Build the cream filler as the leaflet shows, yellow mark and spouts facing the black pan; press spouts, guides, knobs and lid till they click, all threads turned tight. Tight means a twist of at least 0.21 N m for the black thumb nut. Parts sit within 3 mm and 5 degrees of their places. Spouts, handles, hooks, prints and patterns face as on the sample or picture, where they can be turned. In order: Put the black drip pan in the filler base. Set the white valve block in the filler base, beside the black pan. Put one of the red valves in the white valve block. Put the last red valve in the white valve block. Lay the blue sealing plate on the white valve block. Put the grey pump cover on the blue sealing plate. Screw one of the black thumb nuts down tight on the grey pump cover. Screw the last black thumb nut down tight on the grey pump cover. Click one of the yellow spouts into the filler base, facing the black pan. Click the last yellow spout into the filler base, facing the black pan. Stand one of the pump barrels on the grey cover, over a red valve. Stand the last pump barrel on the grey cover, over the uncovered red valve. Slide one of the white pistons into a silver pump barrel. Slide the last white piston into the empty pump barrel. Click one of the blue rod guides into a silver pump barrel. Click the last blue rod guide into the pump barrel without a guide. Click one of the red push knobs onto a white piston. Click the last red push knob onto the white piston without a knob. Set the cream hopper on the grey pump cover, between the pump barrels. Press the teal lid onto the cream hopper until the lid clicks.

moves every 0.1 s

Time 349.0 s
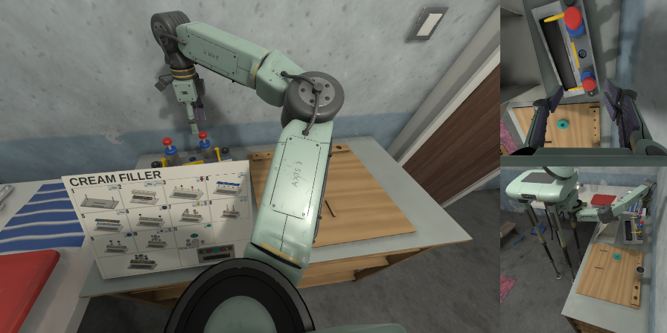C547 R458582376500600500497500600070e529542323 E493547

R553504512500513499500
R553503512499513500500
R552503512499513500500
R552503512500513499500
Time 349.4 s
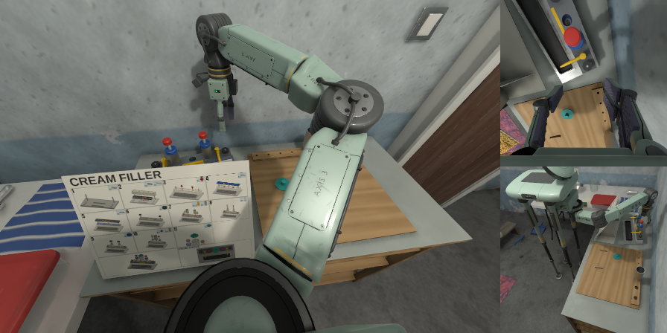C547 R481584381499600500517500599070e542543317 E493547

R553503512500513499500
R553503512500514500500
R553503512500514500500
R553503512500513499500
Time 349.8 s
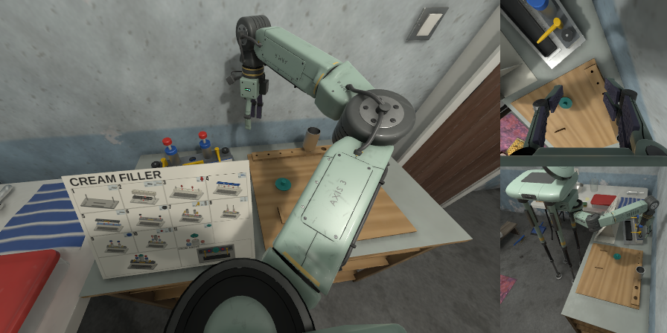C547 R505585387499600500537501593070e551544311 E493547

R552503512500513499500
R552504512500513500500
R552504512501513500500
R552503512501513499500
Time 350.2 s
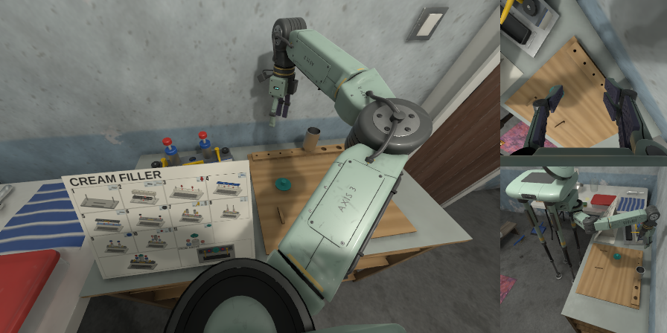C547 R528587392499600500555501584070e555546308 E493547

R552502512500513499500
R552503512500513500500
R551503511500513499500
R546503510500511499500
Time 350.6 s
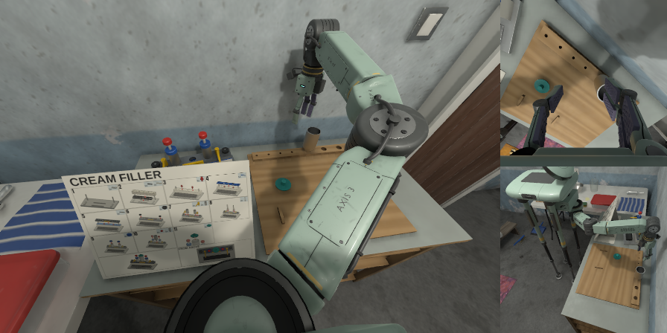C547 R548588396499600500569501573070e555548309 E493547

R535502509501509499500
R524502506501508499500
R514503504500507499500
R512510504500504499500
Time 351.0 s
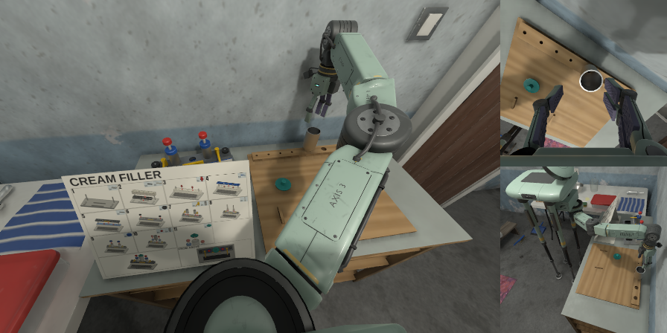C547 R562589399499600500578501562070e553550312 E493547

R514518504
R510518502
R504513501
R500506500
